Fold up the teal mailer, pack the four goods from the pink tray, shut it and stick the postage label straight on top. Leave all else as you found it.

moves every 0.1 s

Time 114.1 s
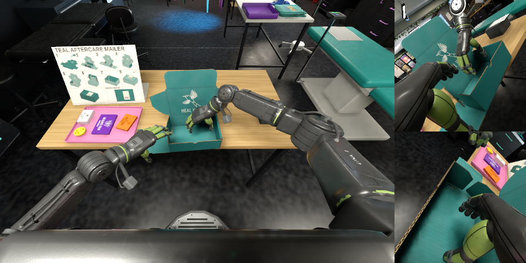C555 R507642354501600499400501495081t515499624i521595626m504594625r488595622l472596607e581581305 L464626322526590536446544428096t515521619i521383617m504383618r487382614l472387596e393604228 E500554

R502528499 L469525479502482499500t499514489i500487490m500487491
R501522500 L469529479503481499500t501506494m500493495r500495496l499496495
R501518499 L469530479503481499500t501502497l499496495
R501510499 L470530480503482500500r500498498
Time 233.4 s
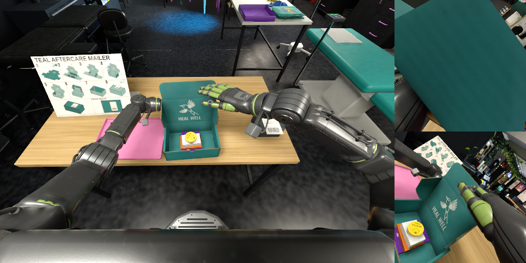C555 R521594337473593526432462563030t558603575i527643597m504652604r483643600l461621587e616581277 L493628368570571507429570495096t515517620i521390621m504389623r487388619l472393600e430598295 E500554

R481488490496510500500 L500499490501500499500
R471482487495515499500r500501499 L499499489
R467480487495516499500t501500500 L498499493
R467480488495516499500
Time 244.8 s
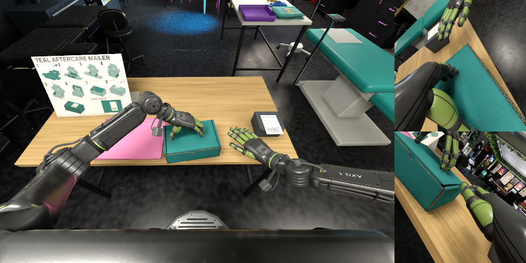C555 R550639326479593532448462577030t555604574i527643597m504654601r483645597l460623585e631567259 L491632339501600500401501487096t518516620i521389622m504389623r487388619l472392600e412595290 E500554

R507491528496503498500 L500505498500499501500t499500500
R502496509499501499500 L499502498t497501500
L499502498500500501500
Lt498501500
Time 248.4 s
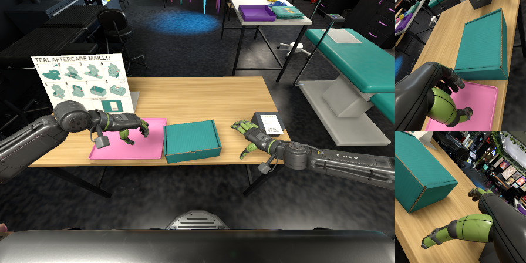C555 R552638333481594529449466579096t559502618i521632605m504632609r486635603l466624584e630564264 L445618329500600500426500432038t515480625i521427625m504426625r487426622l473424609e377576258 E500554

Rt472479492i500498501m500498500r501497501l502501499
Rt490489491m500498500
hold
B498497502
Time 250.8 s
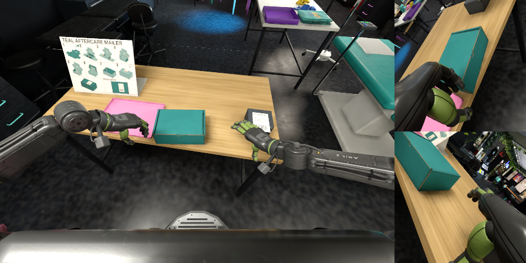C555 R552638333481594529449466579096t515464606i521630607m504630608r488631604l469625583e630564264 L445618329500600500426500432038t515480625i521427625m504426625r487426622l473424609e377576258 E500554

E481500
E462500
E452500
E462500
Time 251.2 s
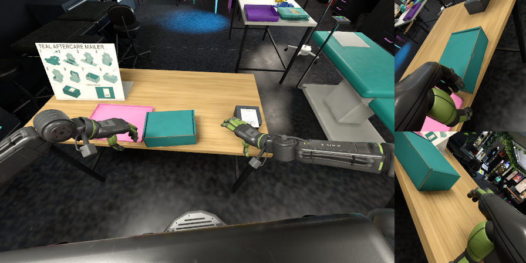C555 R540638338478594526440466572096t515464606i521630607m504630608r488631604l469625583e626564279 L434618321500600500435500424038t515480625i521427625m504426625r487426622l473424609e374576243 E493554

hold
hold
hold
hold
hold
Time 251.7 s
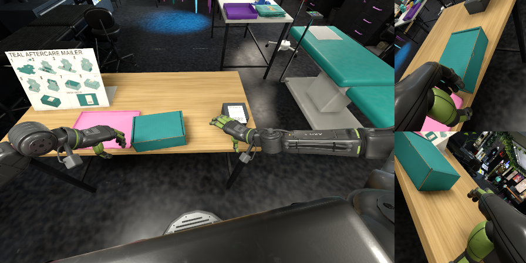C555 R532638341476594525435466567096t515464606i521630607m504630608r488631604l469625583e622564288 L428618316500600500441500419038t515480625i521427625m504426625r487426622l473424609e374576233 E489554

hold
R505492499501508500500t500503504i500495504m500495504r500496504l501496505
R510486499502516501500t500511510i500488510m500488510r500488510l503490511
R511483498503518501500t500511509i500488510m500488510r500488510
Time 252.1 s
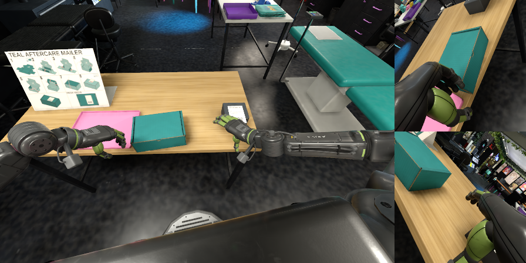C555 R535634341479593530446464576096t515470613i521622614m504622616r488623612l471618591e623564286 L428618316500600500441500419038t515480625i521427625m504426625r487426622l473424609e374576233 E489554

R511484498503519500500t500510507i500487509m500488509r500487509l501490509
R511484499502519500500t500506504i500486509m500487508r500487508l500489509
R511484499502518501500t500505503i500487507m500487506r500487506l500489508
R511484499503518501500t500504502i500488505m500487503r500488503l500490506
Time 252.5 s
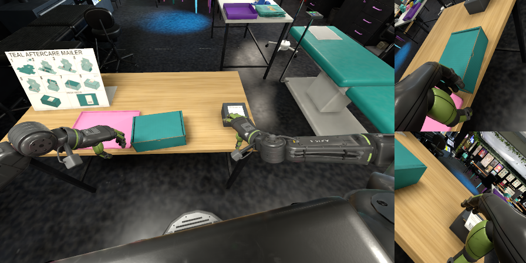C555 R540627341488592537469461587096t515480619i521606624m504606625r488606621l472605602e623565285 L428618316500600500441500419038t515480625i521427625m504426625r487426622l473424609e374576233 E489554

R511484499503519500500t500505502i500488502m500488501r500489501l501490506
R510484499502519500500t500508504i500489501m500488500r500487500
R511484500502519500500t500512505i500490500m500488500r500488500l500497502e492504512
R511484500502518500500t500511504i500490500m500488500r500488500l500496502
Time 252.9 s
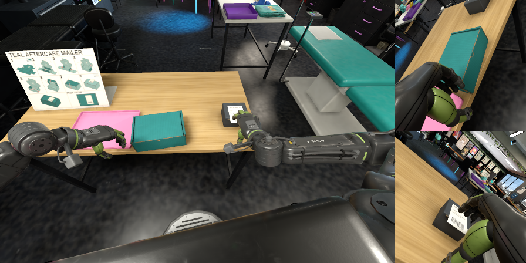C555 R545620342499591542494458590086t515490624i521590626m504590625r488590621l472597606e621567288 L428618316500600500441500419038t515480625i521427625m504426625r487426622l473424609e374576233 E489554

R511484500503518500500t500511502i500490500m500488500r500488500l500492503
R511484500503519501500t500512500i500490499m500488500r500488500l500490503
R511484500503519500500i500490500m500488500r500488500l500490501
R511486500505518499500t500508499i500488500m500489500r500490500l500487500
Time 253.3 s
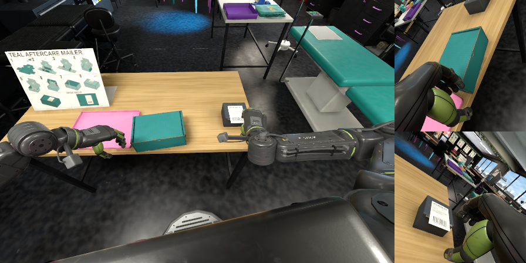C555 R550614342511589545519454587057t515504625i521577626m504574625r488575622l472584609e617570293 L428618316500600500441500419038t515480625i521427625m504426625r487426622l473424609e374576233 E489554

R509489500508516499500t500510500i500495500m500495500r500495500l500489500
R506497499512510498500t500512500i500495500m500497500r500497500l500495500
R503503499516503496500t500512500i500497500l500495500e490512504
R501508498518499494500t500512500
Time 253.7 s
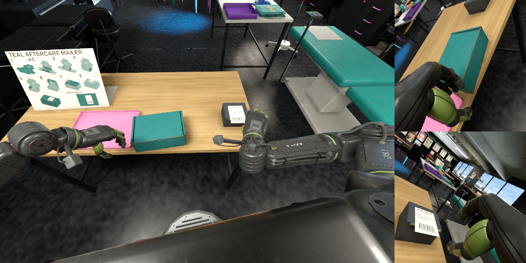C555 R553613343520578560526437573038t515518624i521570626m504570625r488570621l472574609e612576296 L428618316500600500441500419038t515480625i521427625m504426625r487426622l473424609e374576233 E489554

R500509499518498494500t501510499i500493499m500497499e493517497
R500511499518498494500t500504500i500499500m499500500e495523490
R500511499518497494500t500501500i500501500m500501500e497525485
R500511499518497494500i500503500m500501500e497524484
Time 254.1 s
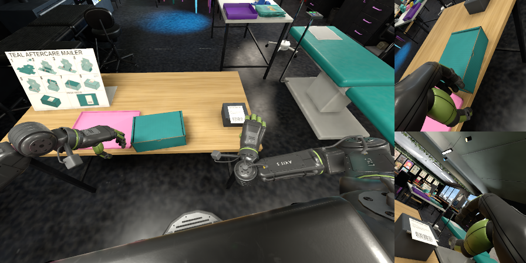C555 R553617343524557579517418554031t515524624i521568625m504570625r488570621l472572609e610585293 L428618316500600500441500419038t515480625i521427625m504426625r487426622l473424609e374576233 E489554

R500511500518496495500e497522484
R501514502517494496500e498519483
R501518505516492496500e499517483
R502521509515489497500e499514484
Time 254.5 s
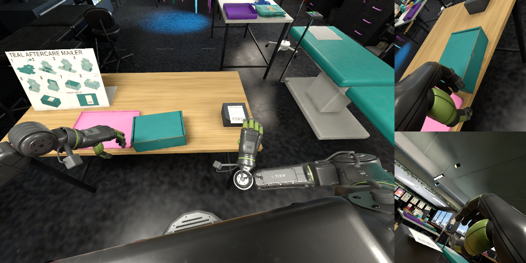C554 R552623346518534592507406533031t515524624i521569625m504569625r488570621l472572609e609593286 L428618316500600500441500419038t515480625i521427625m504426625r487426622l473424609e374576233 E489554

R502525512513486498500e498511489
R503526514511485498500
R503525514510486499500
R502515508506491500500
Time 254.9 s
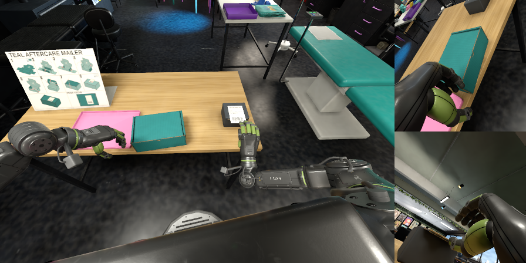C555 R553634352499518598500402518031t515524624i521569625m504569625r488570621l472572609e606598283 L428618316500600500441500419038t515480625i521427625m504426625r487426622l473424609e374576233 E489554

R501505502502497500500
R500499499
hold
hold
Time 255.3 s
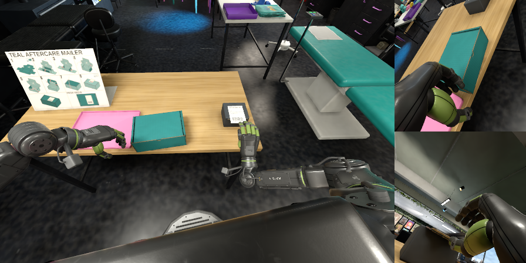C555 R553634352498518598500402518031t515524624i521569625m504569625r488570621l472572609e606598283 L428618316500600500441500419038t515480625i521427625m504426625r487426622l473424609e374576233 E489554

hold
hold
R502499500
hold
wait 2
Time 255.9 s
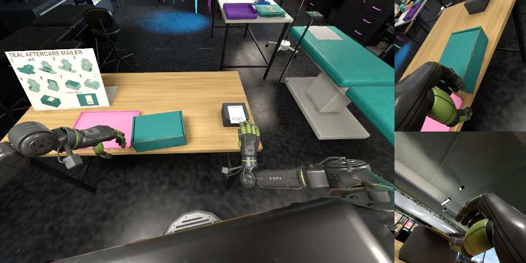C555 R553634352498518598500402518031t515524624i521569625m504569625r488570621l472572609e606598283 L428618316500600500441500419038t515480625i521427625m504426625r487426622l473424609e374576233 E489554

R499502509
R498505518
R498504520500499500500
R499503517
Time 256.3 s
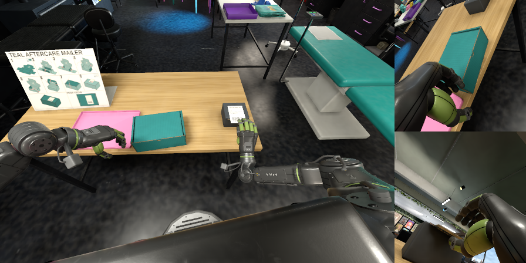C554 R553636358498517598500402517031t515524624i521569625m504569625r488570621l472572609e603599285 L428618316500600500441500419038t515480625i521427625m504426625r487426622l473424609e374576233 E489554

R500502515
R500501513
R500499507
R500499502
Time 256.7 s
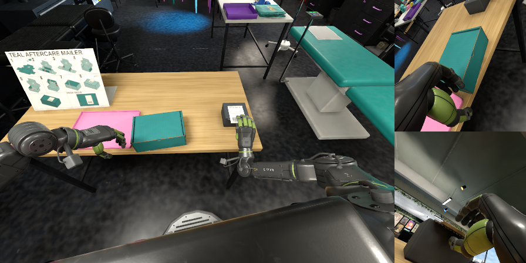C555 R552637364497518598500402518031t515524624i521569625m504569625r488570621l472572609e601600287 L428618316500600500441500419038t515480625i521427625m504426625r487426622l473424609e374576233 E489554

hold
Rt500506500i500495500m500495500r500494500l500494500
Rt500505499i500496500m500499500
Rt501518495i500491498m500496499r500495500l500495500
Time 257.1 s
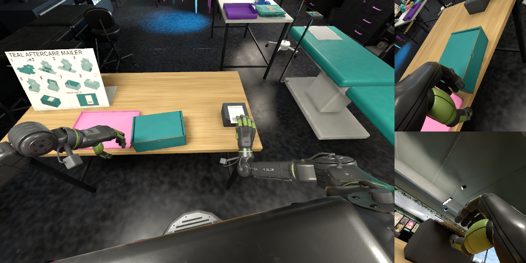C555 R552637364497518598500402518022t516529624i521565625m504567625r488565622l472567609e601600287 L428618316500600500441500419038t515480625i521427625m504426625r487426622l473424609e374576233 E489554

Rt500504500i500495500m500495500r500495500l500495500
Rm500496501r500495500l500495500
Rt499496502i500498501m500496500r500496500l501496500
Rt500501501i500497500m500495500
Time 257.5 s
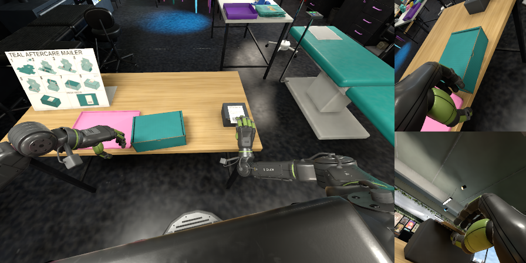C555 R552637364497518598500402518014t515532624i521560625m504561625r488559622l472562609e601600287 L428618316500600500441500419038t515480625i521427625m504426625r487426622l473424609e374576233 E489554

Rt500503500r500499500
Rt501515495i500492497m500496498
Rt500501500i501500500m500499500
Rt501508497i500496499m500498499r500494500l500494500
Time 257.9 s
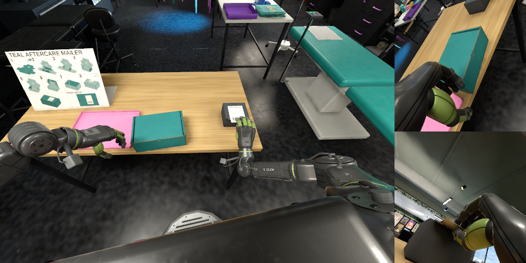C555 R552637364497518598500402518002t516540622i521556624m504557625r488559622l473561609e601600287 L428618316500600500441500419038t515480625i521427625m504426625r487426622l473424609e374576233 E489554

Rt502518492i499490496m500495498
Rt505533481i498482491m501490495r500496500l500496500
Rt505533480i499481491m501491496r501493497
Ri501480490m501490495r501492496l500499500
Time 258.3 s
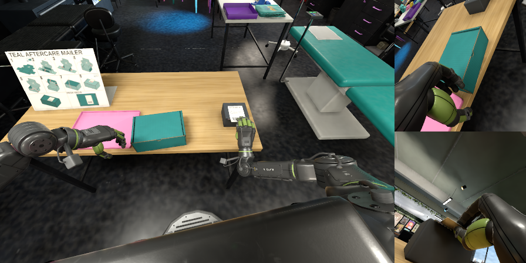C555 R552637364497518598499402518000t515545621i517554623m505555624r487555622l472556609e601600287 L428618316500600500441500419038t515480625i521427625m504426625r487426622l473424609e374576233 E489554

Rm500490496l501497499
Rt505531481i502479490r501493497
Rm500490496l500497499
hold
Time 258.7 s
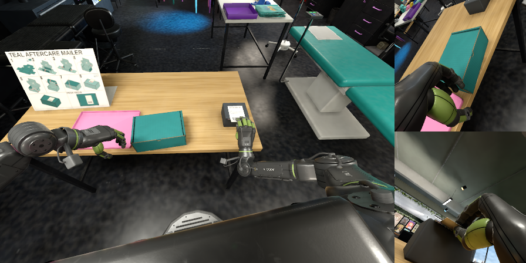C555 R552637364497517598499402517000t516545621i520554624m504554624r488554622l472554609e601600287 L428618316500600500441500419038t515480625i521427625m504426625r487426622l473424609e374576233 E489554

R500498498t505532480 L500499502500501500500t500498500r500502500l500502500
R500493492 L498498516500507500500t500493499i500503500m500501500
R500486486 L497497531500513500500t500498500i501500500m500501500
R501483483t504532480i499478489m500490495r500496498 L497496538500516500500t500493499i500503500m500502500
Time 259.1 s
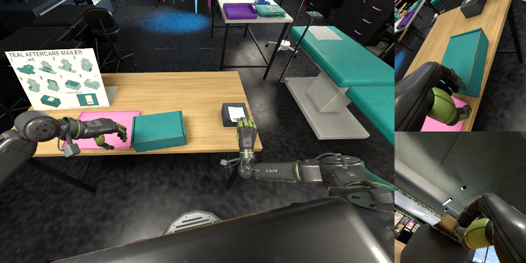C555 R552633361497518598499402518000t517547621i520555625m504554624r488549620l472552608e603598286 L427618325500600500431500427033t515476624i521428625m504427625r487428622l473426609e376579240 E489554

R502480485e513489498 L497496539500516501500t500502500i500501500
R501476485t503530482i499476488m501489494r500499500e513487499 L497496540501516501500
R501472486 L497496539501516500500
R501467486 L496496539501516500500
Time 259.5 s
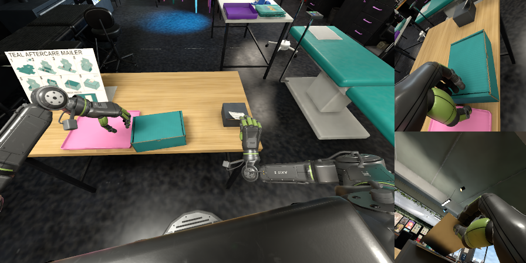C555 R553623354498518598499402518000t517548621i520556625m505554625r488548619l473552608e610593284 L425617342501600500416500446033t515477624i521429625m504429625r487428622l473426609e384583259 E489554

R501462485501500500500t502528482i499474486r500499500 L496496539501516501500
R501458484502500500500 L496496539501516501500
R499456483504500500500 L496496536500515501500
R492456483505500500500e508486501 L498497521500510501500
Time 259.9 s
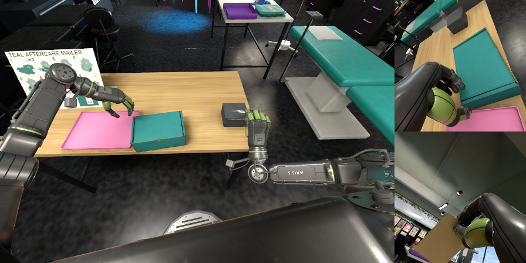C555 R552605348498515599499401515000t517547621i520556625m505554625r488547619l472552608e617585281 L424615358501600499406500467033t515477624i521429625m504429625r487428622l473426609e397578279 E489554

R483460484505499501500 L499498506
R466473490
R452487497501498500500
R445495503499498500500t501528483m500488493r500499500
